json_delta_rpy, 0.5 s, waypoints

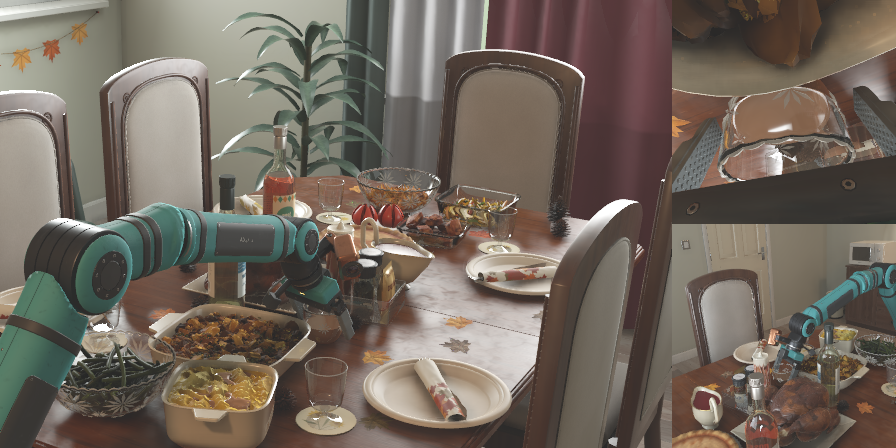R 1077 -68 792, 45 -10 -89, 22 98 0, 110. Camera -638 -995 1644, 84 45 -31, 48 -88 4

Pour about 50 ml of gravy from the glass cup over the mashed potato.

{"arm": {"position": {"x": -22.2, "y": 4.9, "z": 42.1}, "rotation": {"roll": 0.1, "pitch": 0.1, "yaw": 0.0}}}
